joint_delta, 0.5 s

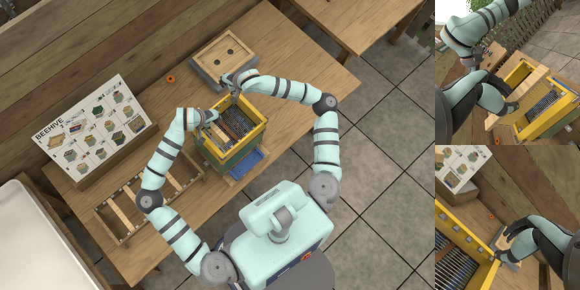R joints 91 63 -59 91 99 -89 68, 617 -203 360, 1 1 -100, 99 13 1, 34, tips 12 16 105, 18 62 105, 3 63 105. L joints 105 37 -60 78 -96 84 138, 508 -57 408, 0 -2 -100, -12 99 -2, 17, tips 13 -23 104, 17 -52 105, 4 -52 105. Torso joints 216. Base. Camera 33 233 1740, 28 -18 -94, -57 -82 -1

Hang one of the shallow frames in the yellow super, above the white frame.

Rt500500500i500500500m500500500 L466485491518482458523485t501485495i500510496m500506497 B500500500
